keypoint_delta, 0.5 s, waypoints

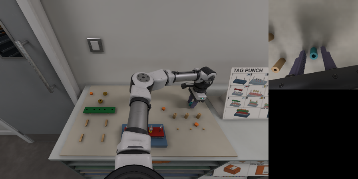R 366 546 468, -1 100 -1, 1 1 100, 38. Base. Head 0 42. Camera 1454, 0 67 74, 100 0 0

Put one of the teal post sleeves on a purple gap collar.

R500500500500500538500499463 B500500500 E500500
